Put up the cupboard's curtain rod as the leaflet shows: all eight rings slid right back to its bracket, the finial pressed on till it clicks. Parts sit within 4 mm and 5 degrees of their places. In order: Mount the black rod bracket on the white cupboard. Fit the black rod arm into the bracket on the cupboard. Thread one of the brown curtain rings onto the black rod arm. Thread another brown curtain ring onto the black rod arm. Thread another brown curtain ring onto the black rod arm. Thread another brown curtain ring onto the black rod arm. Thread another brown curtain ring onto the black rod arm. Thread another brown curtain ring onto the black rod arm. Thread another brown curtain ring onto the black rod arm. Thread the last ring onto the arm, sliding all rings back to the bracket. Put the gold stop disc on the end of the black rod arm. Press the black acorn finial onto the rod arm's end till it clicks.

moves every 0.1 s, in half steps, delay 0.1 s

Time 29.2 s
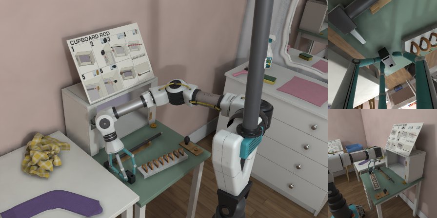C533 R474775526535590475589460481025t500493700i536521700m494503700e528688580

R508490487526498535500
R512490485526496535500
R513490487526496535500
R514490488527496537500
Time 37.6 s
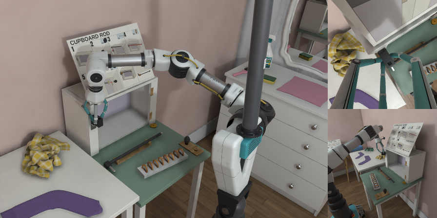C533 R434721562489597522595516474018t500495699i528517702m494505699e528648570

hold
hold
hold
Rt500489500i510506500m490506500
Rt500491499i515509500m491505499
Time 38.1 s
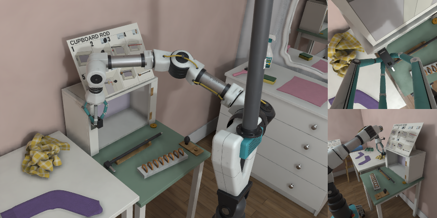C533 R434722562489597522595516474018t500495698i528517702m494505699e528648570

Rt500490500i516509500m491505499
Rt500493501i504502499m497501500
Rt500497501i496497498m500498501
Rt500501501i494496498m502497501
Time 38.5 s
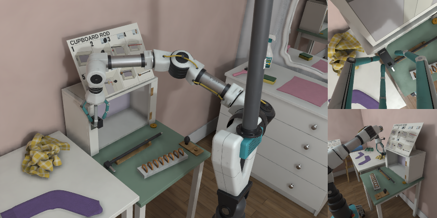C533 R434722562489597522595516474044t500483698i543525702m485511698e528648570

hold
hold
hold
R507480488t500472500i501500500m476514500
R514462478
